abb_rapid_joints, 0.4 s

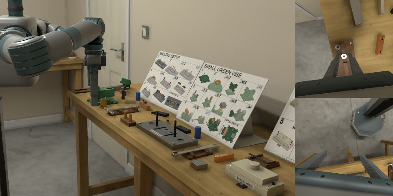R joints 94 77 -78 139 -78 99 -117, 375 -369 189, 0 0 -100, 0 100 0, 128. L joints 72 93 -86 123 -97 78 49, 381 528 36, 0 0 -100, 31 -95 0, 36. Torso joints 708. Base. Camera 343 -1667 535, 17 95 -26, 98 -17 2
T_ROB_R: MoveAbsJ [93.6,77.3,-78.3,139.4,-77.8,99.3,-116.9], vmax, fine, tool0;
T_ROB_R: g_MoveTo 128.0;
T_ROB_L: MoveAbsJ [71.9,93.0,-86.1,123.2,-97.3,77.6,49.4], vmax, fine, tool0;
T_ROB_L: g_MoveTo 35.9;
Set_torso [707.7];
Set_base [0.0,0.0,0.0];

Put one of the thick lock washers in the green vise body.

T_ROB_L: MoveAbsJ [71.0,92.6,-86.8,122.9,-98.2,76.3,49.6], vmax, fine, tool0;
